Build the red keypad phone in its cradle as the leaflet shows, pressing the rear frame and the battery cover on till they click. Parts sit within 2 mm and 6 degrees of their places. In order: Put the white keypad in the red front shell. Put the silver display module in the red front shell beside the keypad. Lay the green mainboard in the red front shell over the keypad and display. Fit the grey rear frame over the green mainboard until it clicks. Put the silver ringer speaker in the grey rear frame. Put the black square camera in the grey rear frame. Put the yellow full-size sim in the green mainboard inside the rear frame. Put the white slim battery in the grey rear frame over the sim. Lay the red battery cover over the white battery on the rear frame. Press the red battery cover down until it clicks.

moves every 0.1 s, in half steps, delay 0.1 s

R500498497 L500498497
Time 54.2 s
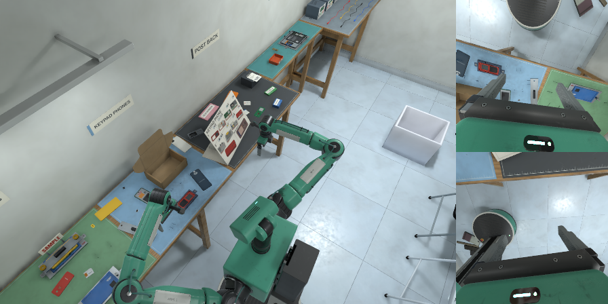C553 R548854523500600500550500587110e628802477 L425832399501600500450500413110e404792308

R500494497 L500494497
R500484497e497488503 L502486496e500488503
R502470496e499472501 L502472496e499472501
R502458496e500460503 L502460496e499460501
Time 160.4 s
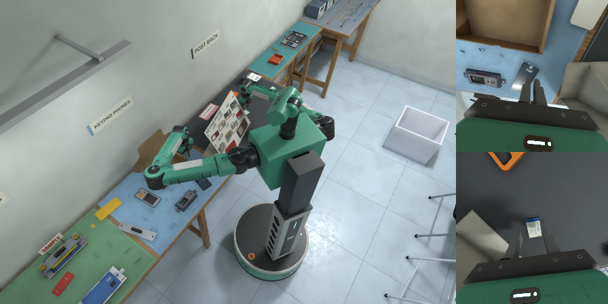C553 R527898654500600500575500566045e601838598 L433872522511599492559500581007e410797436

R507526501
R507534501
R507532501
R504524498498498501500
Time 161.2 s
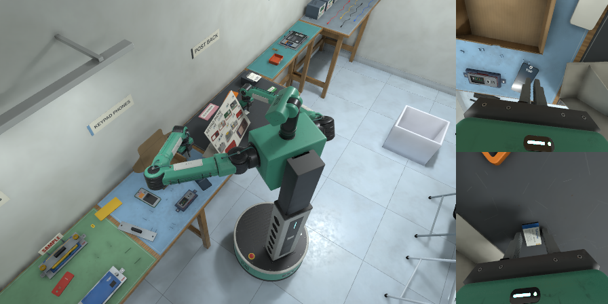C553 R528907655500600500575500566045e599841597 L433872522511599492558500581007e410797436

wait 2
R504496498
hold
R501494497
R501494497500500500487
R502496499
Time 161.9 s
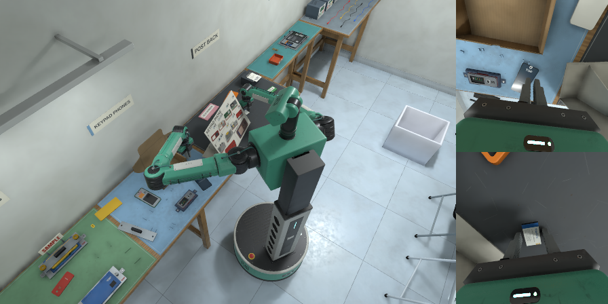C553 R528907655500600500575500566045e599840597 L433872522511599492559500581007e410797436

hold
hold
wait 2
R504496498
R506482499
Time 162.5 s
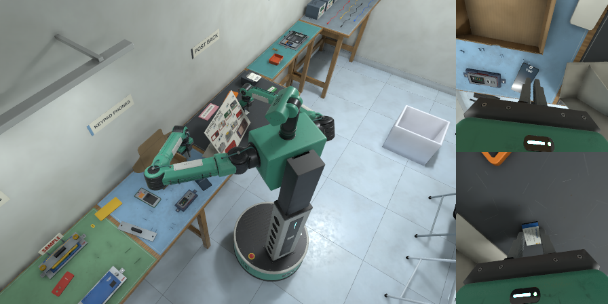C553 R528906655500600500575500566034e599840597 L433872522511599492558500581007e410797436

R513464498500496500500
R535444499500488500500
R559432493500476500500
R570432470501460502500
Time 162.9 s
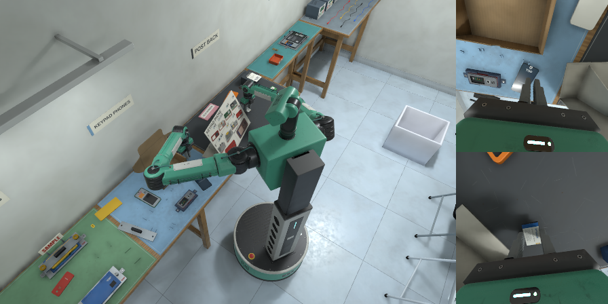C553 R534896654501600500569500573034e609839600 L433872522511599492559500581007e410797436

R571440441500446500500
R559456411498438501500e595498503
R542470390498434501500e581498498
R530482379499436498500 Le496494506
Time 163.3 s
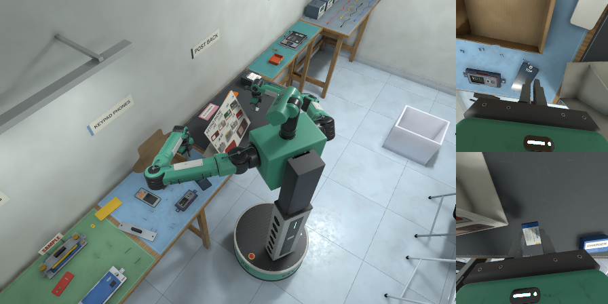C553 R546886637500600500531500595034e631838600 L433872522511599492558500581007e410797436

R520490372499438498500
R514492373497440499500
R511494372497440499500
R513494371498442501500
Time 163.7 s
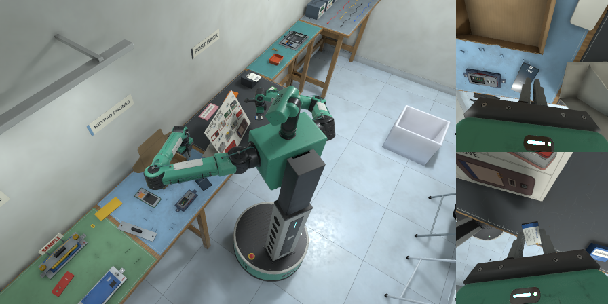C553 R549884610501600500487500599034e639840598 L433872522511599492558500581007e410797436

R514492373500444500500
R516490383500450500500
R518490396497454499500
R521490416497462499500
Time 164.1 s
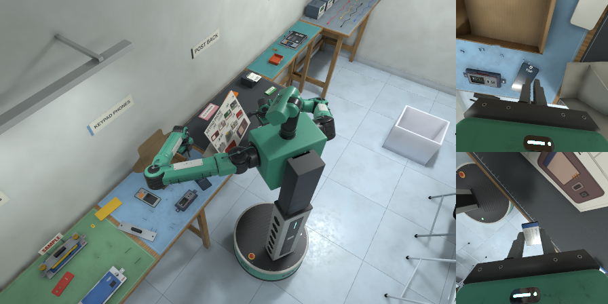C553 R552883587500600501455499589034e642841597 L433872522511599492558500581007e410797436

R521490434500470500500
R517490458500480500500
R512492474497488499500
R507496488497494499500
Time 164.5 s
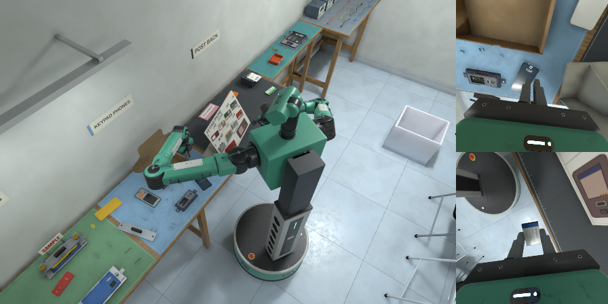C553 R555881575501600500438500578034e643841597 L433872522511599492558500581007e410797437

hold
hold
hold
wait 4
B499502501
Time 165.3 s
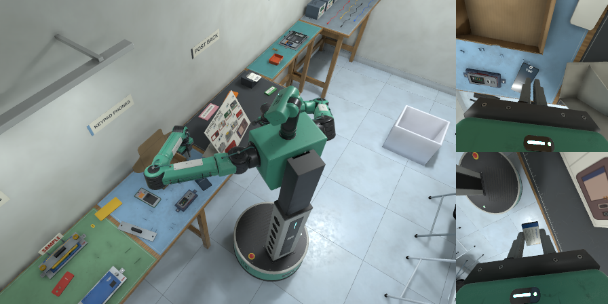C553 R555881574501600500437501578034e643841597 L433872522511599492558500581007e410797437

B496508504
R501498497 B493517507
B489527510
B485535514
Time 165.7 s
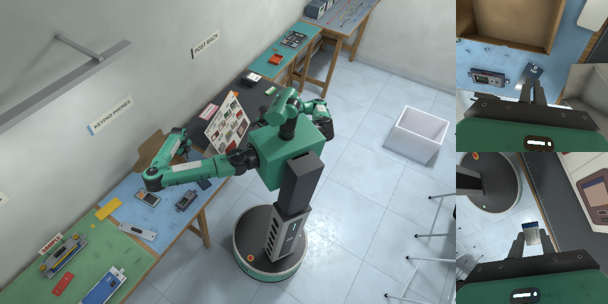C553 R549881569501600500435501576034e635841593 L428872515511599492557501582007e406797428

R495498494502500499500 B481543517
R498498495 B478549519
B475555522
B474558524
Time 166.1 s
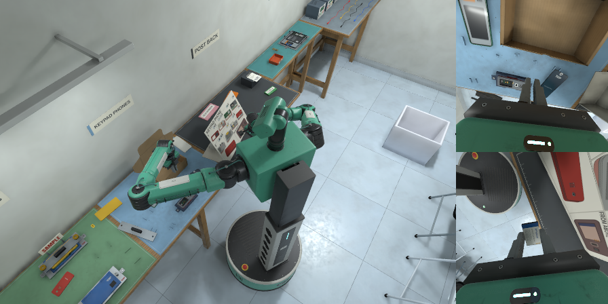C553 R528881550501600500431500573034e613841579 L410872489512599492552500585007e394797402

B473561525
B472562525
B471562525
B472561525
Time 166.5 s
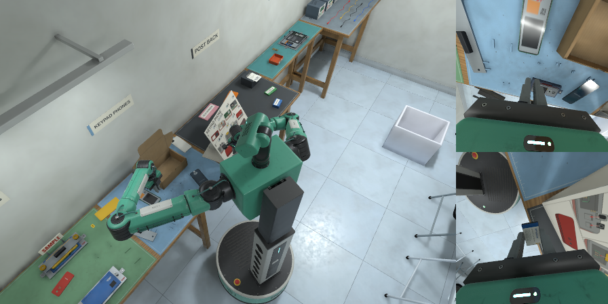C553 R502881525501600500426501567034e585841560 L389872454513599493546500589007e380797366

B473559524
B476555522
B478551520
B481543518
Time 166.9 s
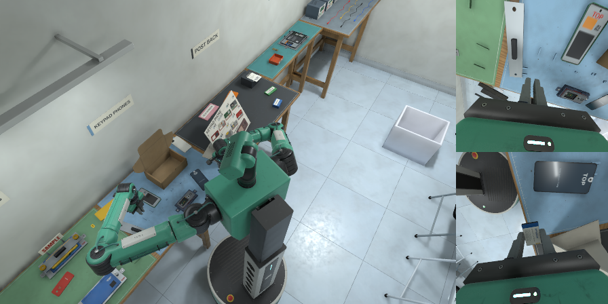C553 R481881500501600501422500562034e562841541 L373872422513599495539500592007e370797334

B483537515
B487529512
B491520508
B496510504
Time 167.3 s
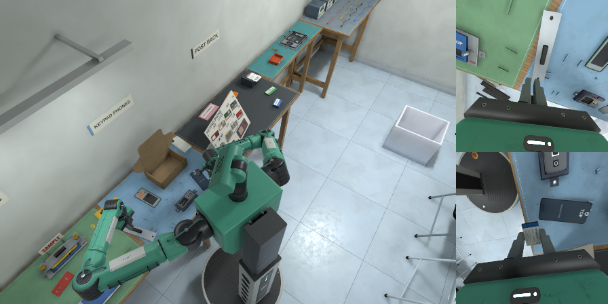C553 R470881486501600501419500559034e550841530 L365872404513599495536500593007e365797316

hold
hold
hold
hold
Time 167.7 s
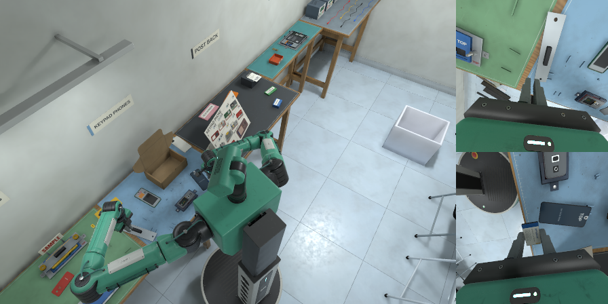C553 R470881486501600500419501559034e549841529 L365872404513599495536500593007e365797316

hold
hold
hold
hold
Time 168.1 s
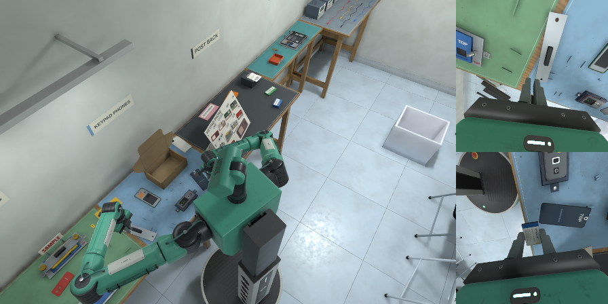C553 R470881485501600501419500559034e549841529 L365872403513599495536500593007e365797315

hold
hold
L486502503500512500500
L467508509500526500500
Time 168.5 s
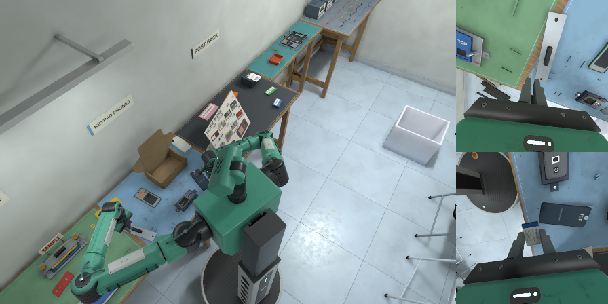C553 R470881485501600501419500559034e549841529 L364872404513599494539500592007e365797316

L438516518500546500500
L414522527500566500500
L394528533500578500500
L385532535498586500500
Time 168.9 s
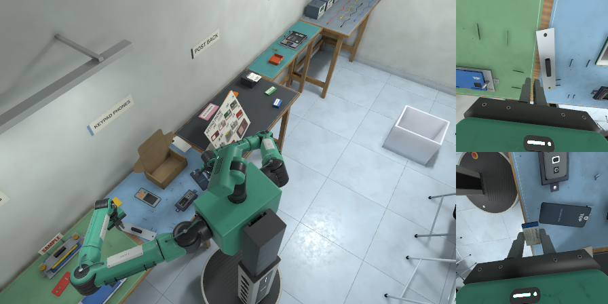C553 R470881485501600501419500559034e549841529 L346878409510599489575499566007e360797327

L383534536500588502500e472502585
L383534536500590502500
L380532534500590502500
L384536533500590500500
